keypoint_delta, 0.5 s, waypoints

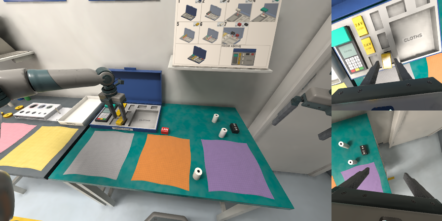R 513 335 287, 9 99 14, 86 0 -52, 128. L -280 472 494, 0 100 0, 96 0 -27, 54. Base. Head 6 40. Camera 544, 0 65 76, 100 0 0

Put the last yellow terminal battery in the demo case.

R500500500 L500523500499500499500500500 B500500500 E500499
